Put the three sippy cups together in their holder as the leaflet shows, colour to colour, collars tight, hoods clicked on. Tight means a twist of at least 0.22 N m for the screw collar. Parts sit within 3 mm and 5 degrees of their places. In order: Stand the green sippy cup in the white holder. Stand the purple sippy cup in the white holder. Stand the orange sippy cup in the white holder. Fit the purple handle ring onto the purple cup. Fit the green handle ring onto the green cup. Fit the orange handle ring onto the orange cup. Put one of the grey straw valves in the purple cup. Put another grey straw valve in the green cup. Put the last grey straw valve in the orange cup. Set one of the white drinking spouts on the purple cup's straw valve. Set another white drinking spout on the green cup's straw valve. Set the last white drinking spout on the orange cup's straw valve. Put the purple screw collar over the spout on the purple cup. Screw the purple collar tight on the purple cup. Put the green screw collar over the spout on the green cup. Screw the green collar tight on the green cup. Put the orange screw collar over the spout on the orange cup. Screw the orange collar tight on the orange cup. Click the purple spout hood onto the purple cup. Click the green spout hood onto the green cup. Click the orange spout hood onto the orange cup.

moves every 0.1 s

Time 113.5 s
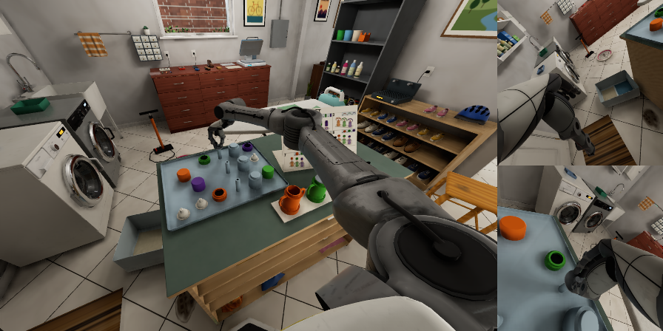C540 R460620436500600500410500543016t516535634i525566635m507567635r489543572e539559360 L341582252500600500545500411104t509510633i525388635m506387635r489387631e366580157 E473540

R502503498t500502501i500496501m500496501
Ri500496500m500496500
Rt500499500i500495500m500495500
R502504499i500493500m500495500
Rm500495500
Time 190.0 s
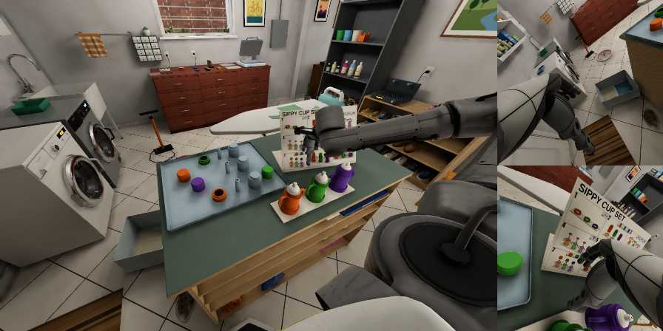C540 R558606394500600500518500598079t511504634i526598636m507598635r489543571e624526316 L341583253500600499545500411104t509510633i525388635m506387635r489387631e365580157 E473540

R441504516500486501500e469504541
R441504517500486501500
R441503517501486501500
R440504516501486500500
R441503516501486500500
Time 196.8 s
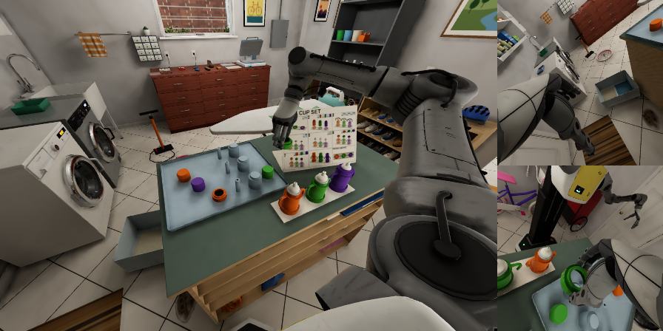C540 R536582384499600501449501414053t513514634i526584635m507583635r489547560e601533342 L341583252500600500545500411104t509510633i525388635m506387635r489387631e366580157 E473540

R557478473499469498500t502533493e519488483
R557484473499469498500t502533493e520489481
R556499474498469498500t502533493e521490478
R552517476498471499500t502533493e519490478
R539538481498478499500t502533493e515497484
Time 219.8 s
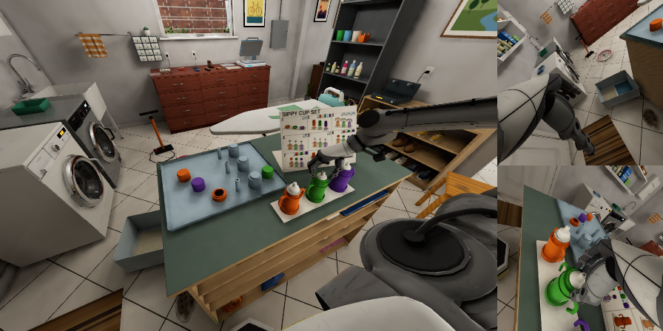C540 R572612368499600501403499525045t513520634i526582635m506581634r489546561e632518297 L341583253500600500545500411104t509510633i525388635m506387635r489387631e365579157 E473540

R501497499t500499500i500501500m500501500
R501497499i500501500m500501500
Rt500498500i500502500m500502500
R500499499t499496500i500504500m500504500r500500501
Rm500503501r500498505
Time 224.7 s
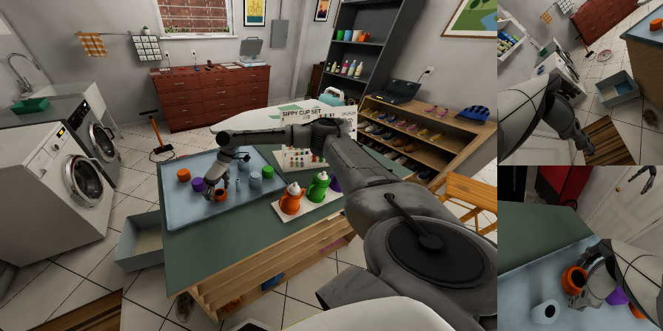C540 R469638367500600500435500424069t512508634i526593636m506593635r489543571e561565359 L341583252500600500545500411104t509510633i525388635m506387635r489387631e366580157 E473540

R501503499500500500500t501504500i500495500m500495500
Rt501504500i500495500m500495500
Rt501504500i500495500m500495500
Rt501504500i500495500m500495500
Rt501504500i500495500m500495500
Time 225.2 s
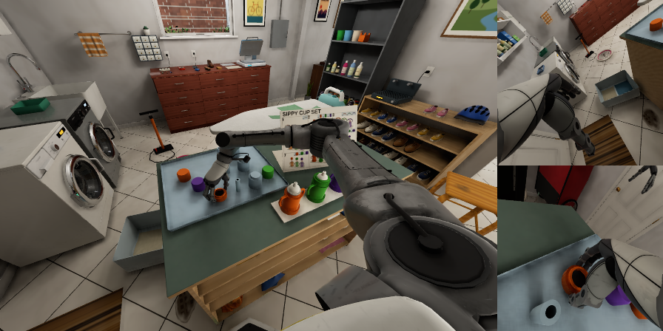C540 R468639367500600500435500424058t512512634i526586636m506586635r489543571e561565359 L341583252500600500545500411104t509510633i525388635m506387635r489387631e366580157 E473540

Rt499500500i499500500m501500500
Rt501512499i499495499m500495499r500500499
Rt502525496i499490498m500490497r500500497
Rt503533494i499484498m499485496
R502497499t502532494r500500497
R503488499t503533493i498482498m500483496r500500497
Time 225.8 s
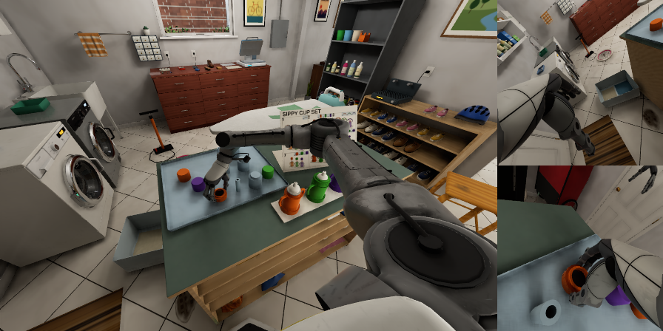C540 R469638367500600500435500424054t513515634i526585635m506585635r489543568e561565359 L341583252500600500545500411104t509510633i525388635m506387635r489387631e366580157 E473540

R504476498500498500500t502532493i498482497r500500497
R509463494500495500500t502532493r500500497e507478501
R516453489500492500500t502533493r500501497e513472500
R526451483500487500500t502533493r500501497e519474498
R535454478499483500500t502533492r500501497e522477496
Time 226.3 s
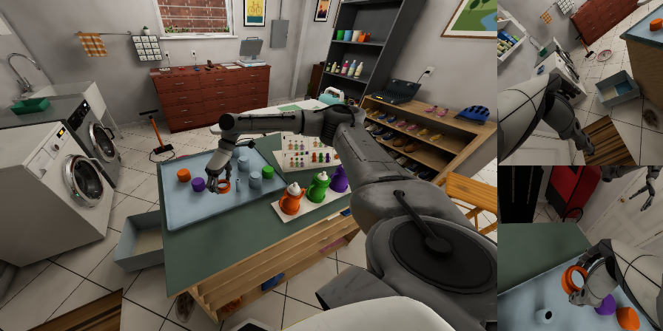C540 R475619363500600501444501417054t513515634i526585636m507584635r489544563e568554358 L341583252500600500545500411104t509510633i525388635m506387635r489387631e366580157 E473540

R541460475499479500500t502533492r500501498e524480494
R545465474499477499500t502533492i499484497e523479493
R548467476499476499500t502533492r500501499
R550467480498475499500t502533493r499501499
R552467486498475499500t502533493
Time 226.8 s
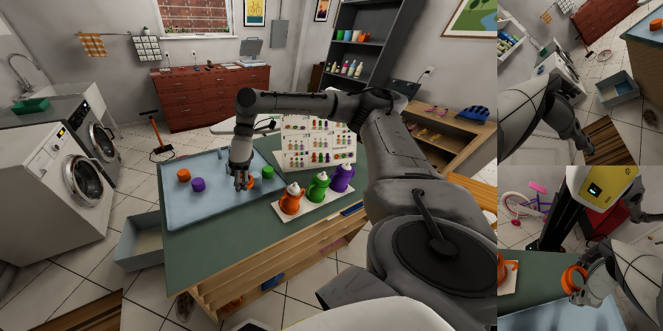C540 R499600351499600501483501401053t513515634i527585635m507584635r489546561e583543353 L341583252500600500545500411104t509510633i525388635m506387635r489387631e366580157 E473540

R554468492499475499500t502533492
R555468498499475498500t502533492
R555470504499475498500t503533492e521483486
R556480508499474498500t503533492e522487485
R555493509499475498500t503533492e522489484
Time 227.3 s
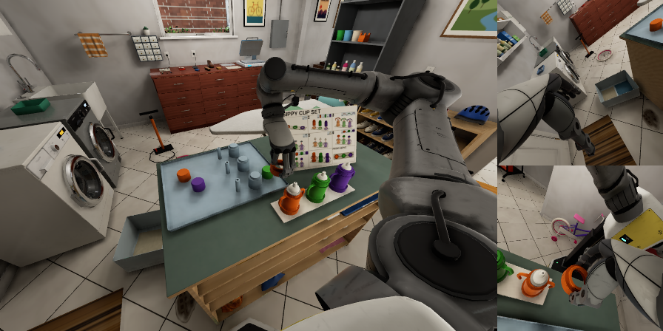C540 R528585351499600500530501404053t513515634i527585635m507584635r488546560e597534345 L341583252500600500545500411104t509510633i525388635m506387635r489387631e366580157 E473540

R545519508500481499500t503533493e519498487
R531542505500487499500t503533493e512510494
R517550502500493498500t503533493e504517501
R506545501500497499500t503533492
R501531499t503533492
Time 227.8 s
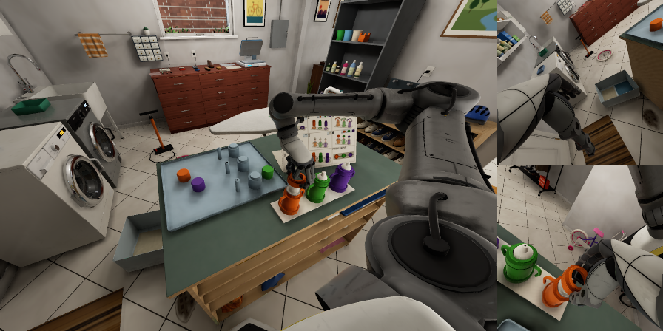C540 R542603353500600499549500413053t513515634i527585635m507584635r488546560e603538342 L341583253500600500545500411104t509510633i525388635m506387635r489387631e366580157 E473540

R501518498t503533492
R501510498t503533493
R501505499t503533493
R501502500t503533493
Rt503533492
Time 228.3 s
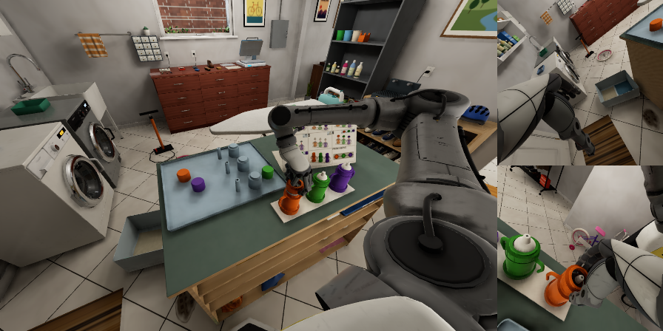C540 R542609353500600500549500413053t513515634i527585635m507584635r488546560e603541342 L341583253500600500545500411104t509510633i525388635m506387635r489387631e366580157 E473540

Rt503533492
Rt503533493
Rt503533493
R500500498t503533493
R499500498t503533493m499484495
R499500498t503533493
R500501499t503533492
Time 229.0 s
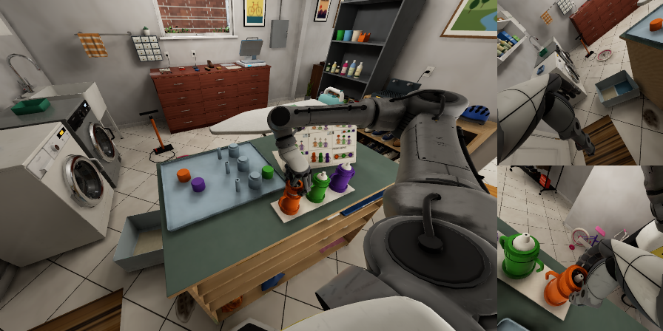C540 R541609353500600500549500413053t513515634i527585635m507584635r488546560e603541342 L341583253500600500545500411104t509510633i525388635m506387635r489387631e366580157 E473540

R501503499t503533493m499484496
R501504499t503533493
R501505499t503533493
R501505499t503533493
R501505500t503533493
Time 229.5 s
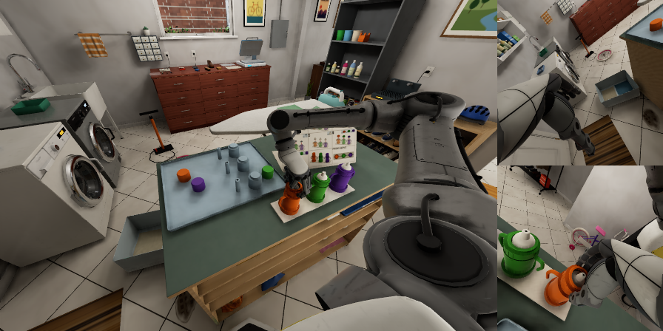C540 R541612353500600500549500413053t513515634i526585635m507584635r488546560e603543343 L341583252500600500545500411104t509510633i525388635m506387635r489387631e366580157 E473540

R501505500t504533493
R501505499t504533493
R501503499t504533493
Rt503533493
Rt504533493
Rt504533493
Rt504533493
R501503500t504533493
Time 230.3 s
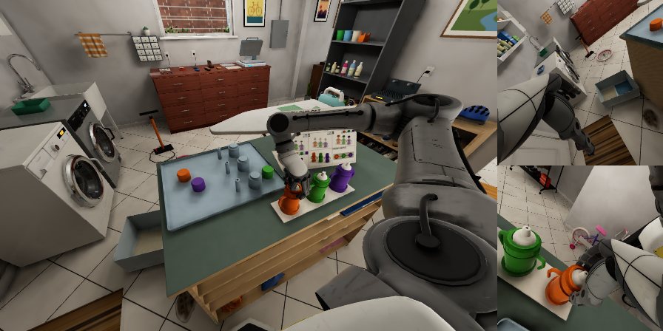C540 R541614353500600500549500413053t513515634i526585635m507584635r488546560e603544343 L341583253500600500545500411104t509510633i525388635m506387635r489387631e366580157 E473540

R501507500t504533493
R501507500500510500500t503533493
R501507500500524500500t503533493
R501507500500537500500t503533493
R501507500500546500500t503533493e519492484
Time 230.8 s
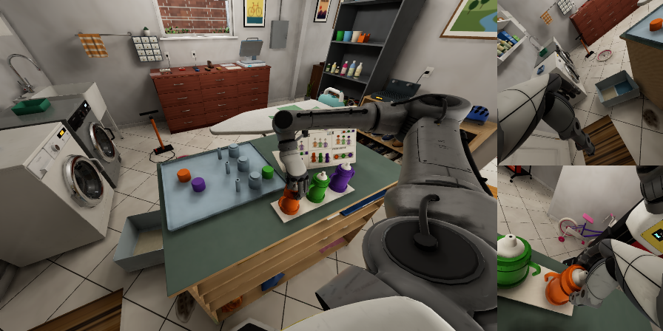C540 R541614353501600500520500402053t513515634i527585635m507584635r488546560e606543341 L341583253500600500545500411104t509510633i525388635m506387635r489387631e366580158 E473540

R501507500500551501500t503533493e524488478
R502507500500552501500t503533493e526486474
R502507500499552501500t503533493
R501507500500552501500t503533493
R502507500500552501500t503533493
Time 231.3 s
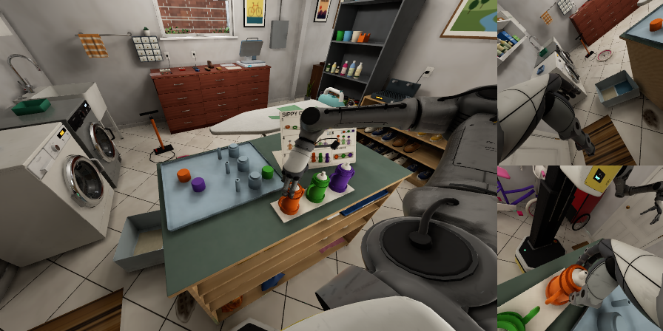C540 R541615354501600500432501427053t513515634i527584635m507584635r488546560e620534326 L341583253500600500545500411104t509510633i525388635m506387635r489387631e366580158 E473540

R502507500500551501500t503533493
R502507500500546501500t503533493
R502507500500540501500t503533493
R501504499500526502500t503533493
R501501499500511502500t502530494i498485498m500486497
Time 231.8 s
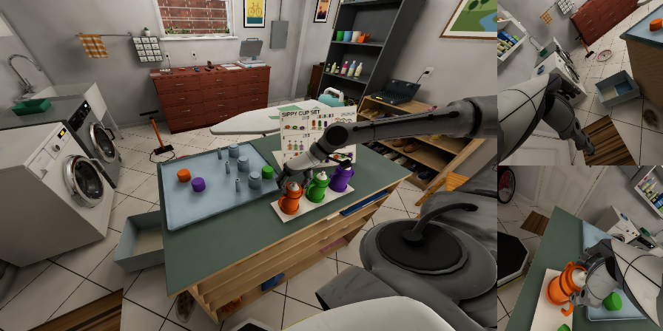C540 R541615354500600500400500494053t513515634i527584635m507584635r488546560e628526312 L341583253500600500545500411104t509510633i525388635m506387635r489387631e365580158 E473540

R501501499t501514499i499493500m500493499
R501501499t500499500i500499500m500499500
Ri500501500m500500499
Rm500501500
Rt500501500i500501500m500501500
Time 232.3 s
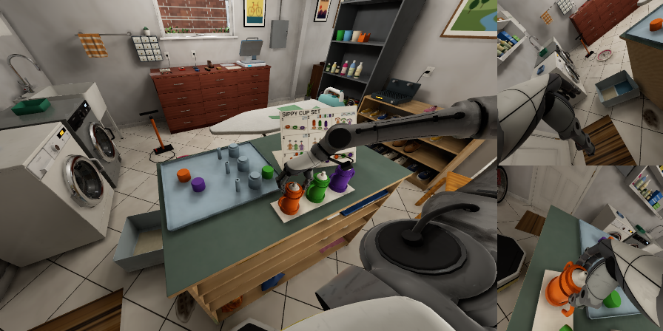C540 R541615353500600500400500496057t512512634i527586635m507585635r488546560e628525310 L341583253500600500545500411104t509510633i525388635m506387635r489387631e365580157 E473540

Rt500499500i500502500m500502500
Rt499495500i500506500m500505500r500499502
Rt499494500i499508500m500508500r500499505
Rt499497500i499505500m500505500r501499506
Ri499501500r501499506
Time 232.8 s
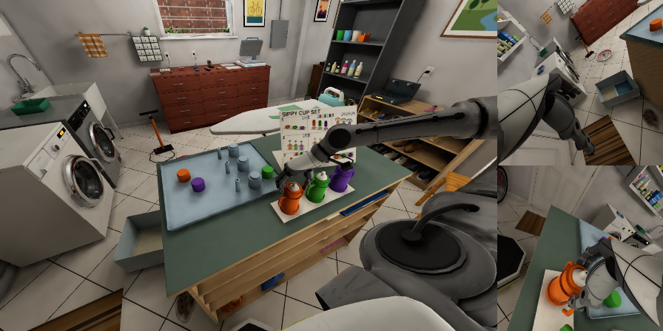C540 R541615353499600500400499496070t512507634i526594635m507593635r489545565e628525310 L341583253500600500545500411104t509510633i525388635m506387635r489387631e365580157 E473540

R501494499500490499500t500501500r500499505
R502488499500476499500t500502500r500499505
R501486499500463500500t501505500i500496500m500496500
R500487500500453500500t501508500i500493500m500492500
R500491500499449500500t502510500i500490500m500490500
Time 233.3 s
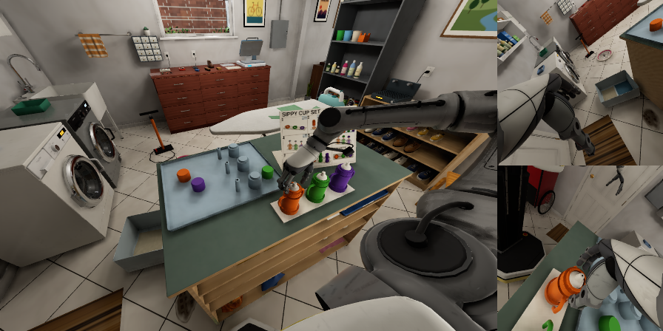C540 R541610353500600501414500448061t512512634i526589635m507589635r489544571e624529318 L341583253500600500545500411104t509510633i525388635m506387635r489387631e365580157 E473540

R500496500499448500500t500505500i500498500m500498500e474518539
R500499500499449499500t500499500i500499500m500500501
R500499500500449499500t500500501i500498500m500498500
R500499499500448499500t500501500i500499500m500499500
R500499499500448499500t501515498i499493499m500493498r500500498
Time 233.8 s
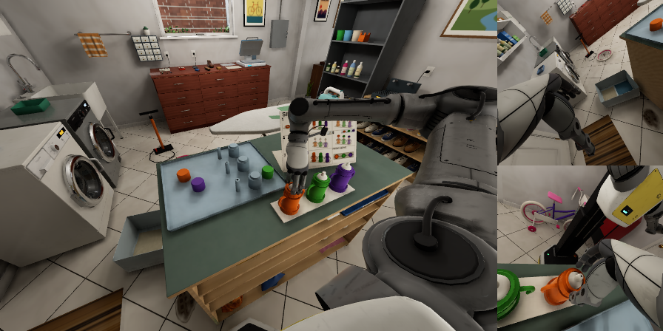C540 R541609353499600500493500400051t513517634i526584635m507584635r489544571e611538335 L341583253500600499545500411104t509510633i525388635m506387635r489387631e366580157 E473540

R500499499500453499500t500502500i500498500m500498500r500499500e474511523
R500499500500461499500t500505500i500497500m500497500
R500500500500474498500t499495501i500501501m500501501r500500501
hold
Ri500501500
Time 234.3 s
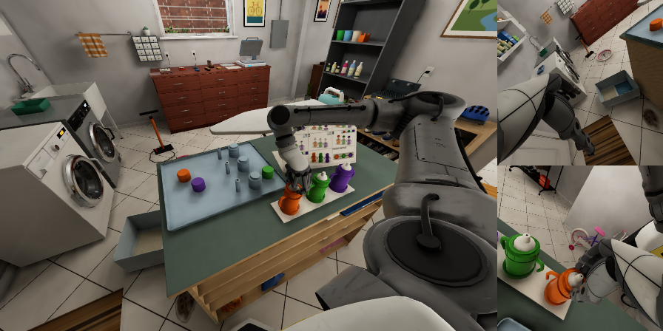C540 R541609353500600499549499413043t514522634i526581636m507581635r489543571e603542343 L341583252500600500545500411104t509510633i525388635m506387635r489387631e366580157 E473540

R501499499
hold
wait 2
R500500499
hold
hold
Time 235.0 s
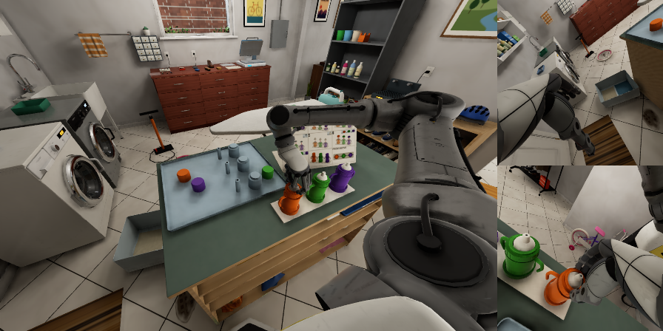C540 R541609353501600500549499413046t514520634i526582635m507581635r489543571e602542343 L341583253500600500545500411104t509510633i525388635m506387635r489387631e366580157 E473540

R501507499
R500514499
R500512499500502501500
R500511500501507501500
R501511500501518500500t500501500
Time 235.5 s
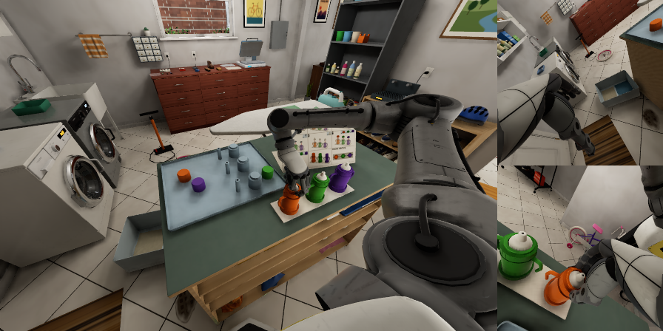C540 R541611354501600499542499409047t513518634i526582635m507581633r489543571e603544344 L341583253500600500545500411104t509510633i525388635m506387635r489387631e366580158 E473540

R501511501501529500500t500502500m500501503
R501511501501540501500m499502504e517494486
R501511500501547501500t500505500i500499500m500502503e523490480
R502511500501550500500t501510499i499496500m499500502r500500498
R502511500501550500500t501515497i499494499m500498501r500500497
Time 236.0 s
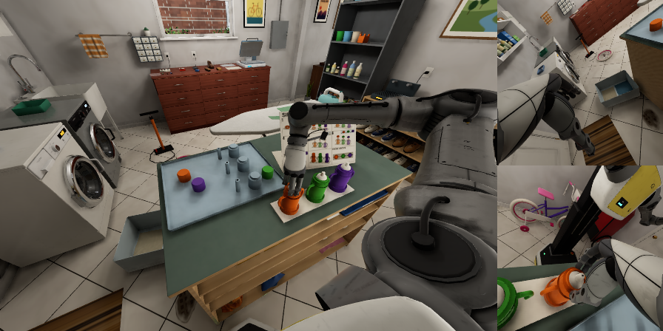C540 R541612354501600499465500406046t513518634i525581635m507580632r489544570e613539335 L341583253500600500545500411104t509510633i525388635m506387635r489387631e366580158 E473540

R502511500501550500500t501515497r500500497
R502511500501551500500t501514498r500500497
R502510500501551500500t501514498r500500497
R502510499501549500500t501516498m500498502r500500497
R502510499500544500500t501516498r500500497
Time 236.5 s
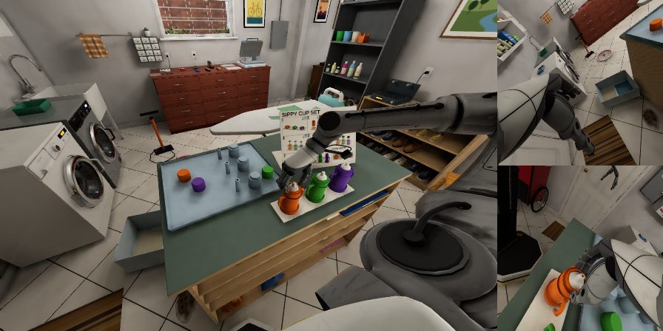C540 R540612354500600500404500471046t513518634i525580635m507579632r489544565e625529317 L341583253500600500545500411104t509510633i525388635m506387635r489387631e365580158 E473540

R502510499500535500500t501516498
R502506498500521500500t501512499i500497500m500500502r500501500
R502501498t500505500i500501501m500503503r500500504
R502497499t500499500i500504500m500504502r500499506
R501493499500498500500t500501500i500501500m500502502r500499506
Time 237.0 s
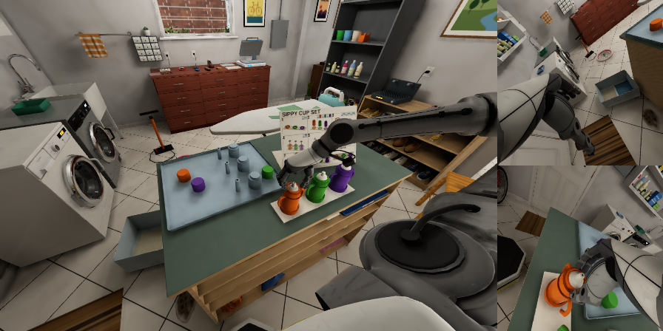C540 R540611353500600500400500496048t513519634i526583635m507582635r489543569e628524308 L341583253500600499545500411104t509510633i525388635m506387635r489387631e365580157 E473540

R501494499500486500500
R501496499500471500500
R500499499500459500500
R500500500500452500500e481520537
R500499501499449500500
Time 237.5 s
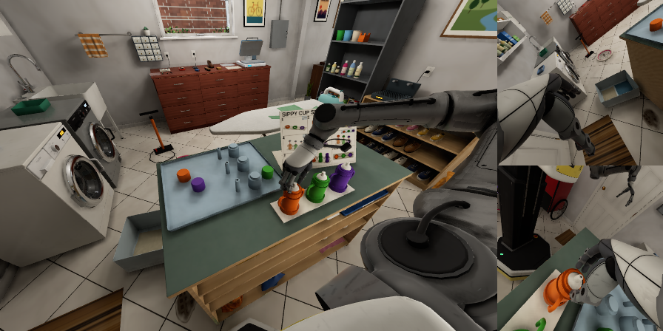C540 R541609353499600501423500436046t514520634i526582635m507582635r489543571e623530319 L341583253500600499545500411104t509510633i525388635m506387635r489387631e365580157 E473540

R500499500499449499500
R500500499500449499500
R500499500500448499500e470517534
R500499500500448499500
R500499500500449499500
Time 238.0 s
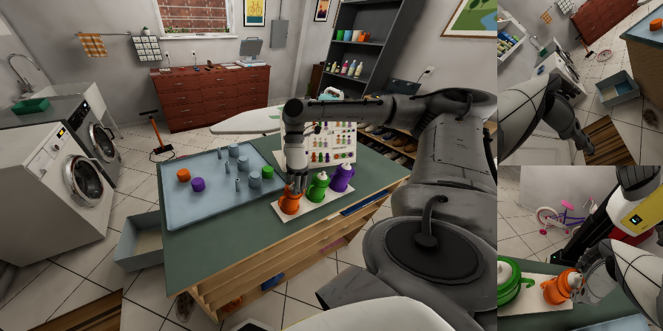C540 R541609353499600500508500400046t514520634i526582635m507582635r489543571e610539337 L341583253500600499545500411104t509510633i525388635m506387635r489387631e366580157 E473540

R500500500500455499500
R500499499500464499500
R500499499500479499500
Re493500505
R501500499501499499500
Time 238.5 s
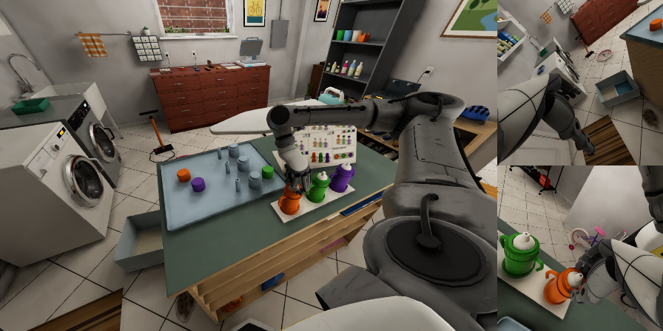C540 R541609353500600499549500413046t514520634i526582635m507582635r489543571e603543343 L341583252500600500545500411104t509510633i525388635m506387635r489387631e366580157 E473540

R501500499
hold
R501501500
R501507499
R502513498
R502512499500503500500
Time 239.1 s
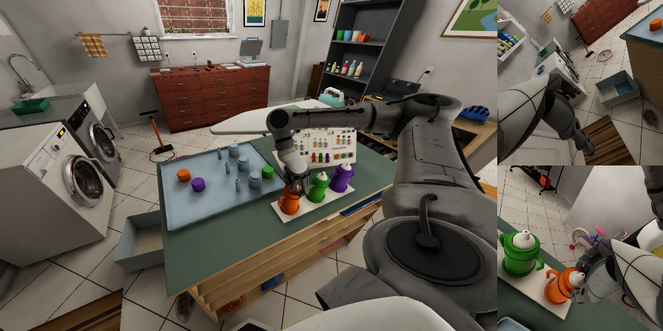C540 R541611353500600500549500413047t513519634i526582635m507581634r489543571e603544343 L341583253500600500545500411104t509510633i525388635m506387635r489387631e366580157 E473540

R501511500500507500500
R501511501500518500500t500505500i500499500
R502510501501529501500t501511499i500496500m500499502r500501498
R502510500501539500500t501518497i499493499m499495501r500500497
R503510500501547500500t502520496i499492499m499494501r500500497
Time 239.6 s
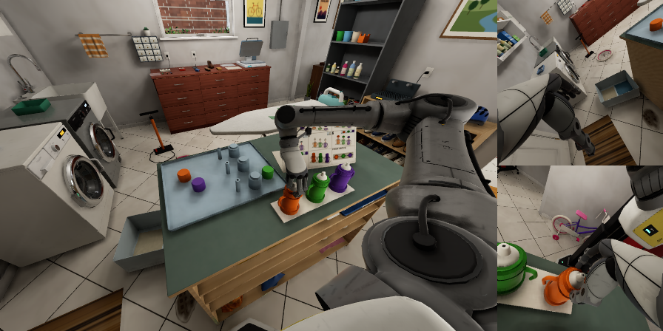C540 R541612353501600499511499401046t513518634i526581635m507581633r489544570e608543340 L341583253500600500545500411104t509510633i525388635m506387635r489387631e366580158 E473540

R503510500501550500500t501519497r500500497e526487475
R503511499501551500500t501517497i499494499m500496501r500500497e526484472
R503511499501551501500t501515498i500495500r500500497
R503511499500550501500t501513498i500496500m500498502r500501497
R503511499500550500500t501512499i500497500m500499502r500501497
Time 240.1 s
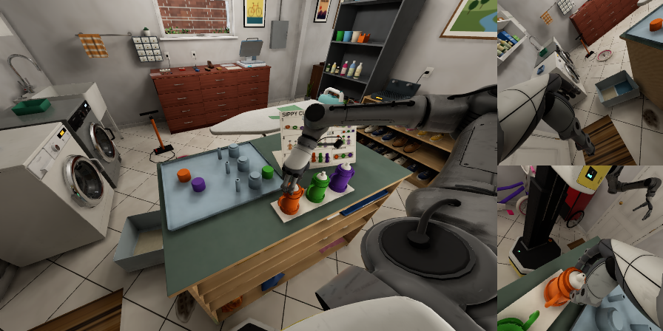C540 R540612354500600500426500432044t513519634i526579635m507579633r489544565e621533324 L341583253500600500545500411104t509510633i525388635m506387635r489387631e366580158 E473540

R503511498500549500500t501510499i500498500m500500502r500501497
R503511498500544500500t501509499i500499500m500501502r500501497
R503510498500535500500t500506499r500501499
R502506498500521500500t500502500i500500501m500500501r500500501
R502501497t500500501i500501500m500500501
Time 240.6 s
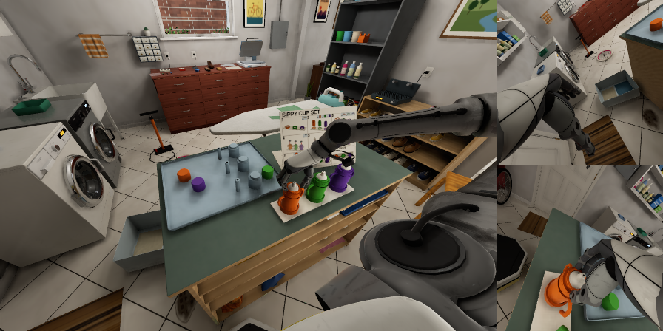C540 R540612354499600500400499495045t513518634i526579635m506579633r489545562e628525310 L341583253500600500545500411104t509510633i525388635m506387635r489387631e365580158 E473540

R502497498t500499500m500501500
R502493499500498499500t500501500i500500499m500499500
R501493499500486500500i500499500
R501496499500471500500t500502500i500501500m500499500r500499502
R500499499500459500500i500502501m500501501r500499505
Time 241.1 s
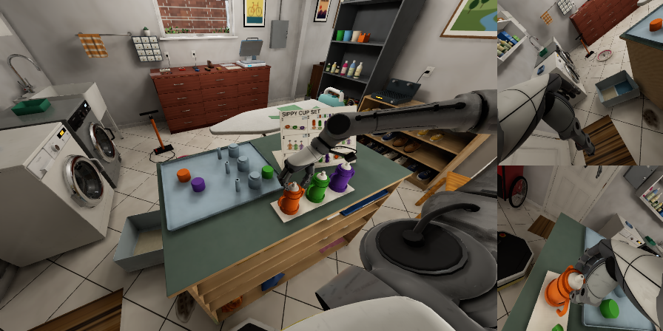C540 R541609353500600500403500475044t513518634i526579635m506578633r489545563e627526312 L341583253500600500545500411104t509510633i525388635m506387635r489387631e365580158 E473540

R500500501500452500500m500503502r500499506
R500500501499449500500t500501500r500500505e477522540
R500500500499449499500r500500503
R500499499500448499500r500500502
R500499499500448499500e470517534
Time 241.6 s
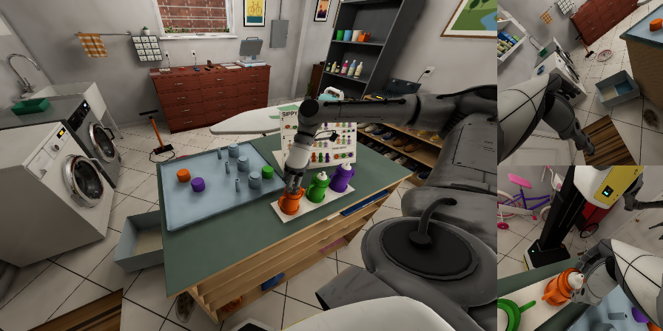C540 R541610353499600500462500408045t513520634i526581635m506581635r489544570e616537330 L341583253500600499545500411104t509510633i525388635m506387635r489387631e366580157 E473540

R500499499500449499500m501501500r500500501
R499499500500450499500
R500500500500455499500
R500500500500464499500
R500500499500479499500
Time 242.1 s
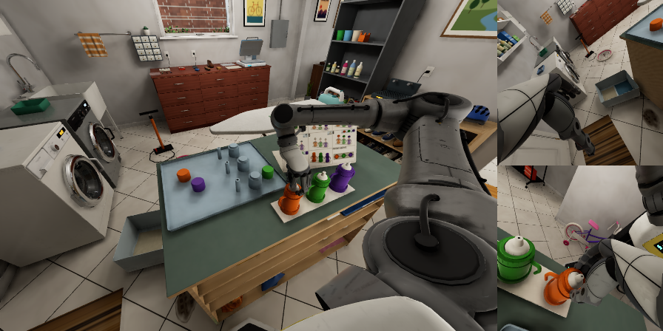C540 R541609353499600500544500410046t514520634i526581635m507582635r489544571e604543342 L341583252500600499545500411104t509510633i525388635m506387635r489387631e366580157 E473540

R500499499500492499500
hold
hold
R501508499
R500514498500501500500
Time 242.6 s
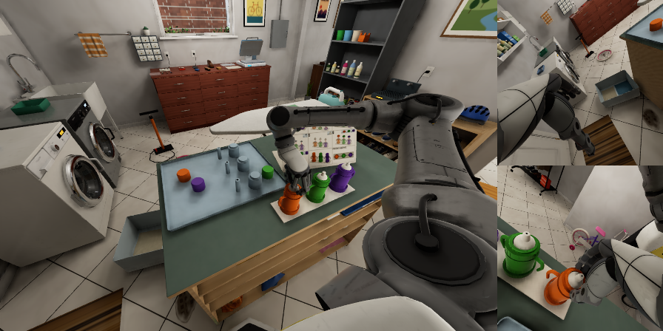C540 R541611353500600500550499413046t514520634i526581635m507582635r489544571e603544343 L341583253500600500545500411104t509510633i525388635m506387635r489387631e366580157 E473540

R500512498500503500500
R500511499501507500500m499500502e500501500
R501511500501518500500t500502500m499503503
R501510500501529501500t501508499i500498500m499501502r500500499
R501511500501540501500t501513498i499495499m500498501r500500497
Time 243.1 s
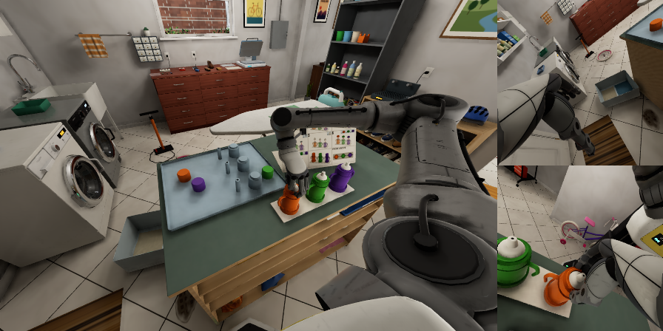C540 R541612353501600500526499403047t513518634i526581635m507581633r489544571e605543342 L341583253500600500545500411104t509510633i525388635m506387635r489387631e366580158 E473540

R501511500501547501500t501519497i499492499m500496501
R502510500501550500500t501518497i499493499r500500497
R502510500500551500500t501518497r500500497
R502510499500551501500t501517497r500500497
R502511499501550501500t501516498r500500497
